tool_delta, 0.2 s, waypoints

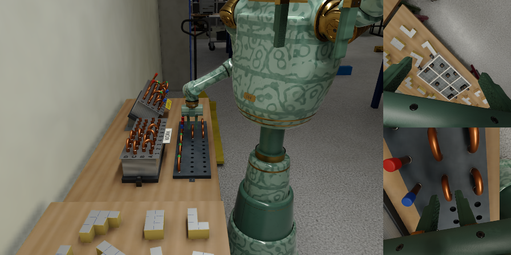R -8 667 1402, 0 100 0, 100 0 -2, 27. L 194 90 507, 0 100 0, 54 0 -84, 110. Base. Camera 727, -1 43 90, 100 2 0

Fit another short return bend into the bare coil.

R500500508500500500496 L500500500
